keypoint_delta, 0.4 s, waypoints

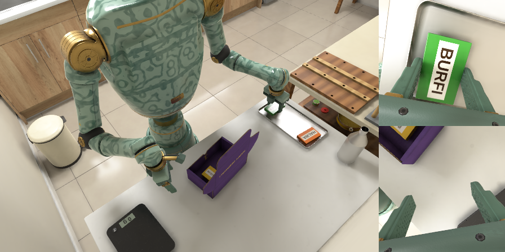R -127 844 455, 24 97 5, 19 0 -98, 80. L 344 967 892, 13 98 12, 63 1 -78, 54. Base. Camera 1001, -6 77 63, 100 7 0

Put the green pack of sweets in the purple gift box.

R500500500 L474416476493500490517501496 B500500500
